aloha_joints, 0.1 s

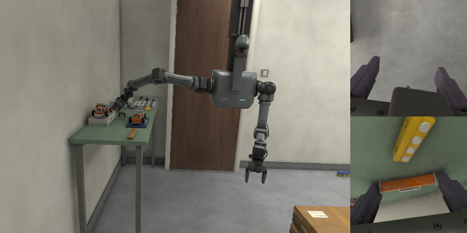R joints 119 61 92 77 34 -3 -126, -68 -937 870, -22 -59 -78, 94 -34 0, 94. L joints 6 -2 -18 88 -3 -94 21, 450 107 583, 0 0 -100, 0 -100 0, 94. Torso joints 284. Base. Camera 1813 -384 1325, -97 -3 -25, -4 100 5
[0.109, -0.040, -0.312, 1.533, -0.049, -1.649, 0.363, 1.00, 2.073, 1.070, 1.597, 1.336, 0.592, -0.054, -2.206, 1.00, 0.284, 0.000, 0.000, 0.000]

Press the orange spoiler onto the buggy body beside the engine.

[0.110, -0.040, -0.312, 1.532, -0.049, -1.649, 0.363, 1.00, 2.076, 1.074, 1.597, 1.328, 0.591, -0.049, -2.194, 1.00, 0.285, 0.000, 0.000, 0.000]
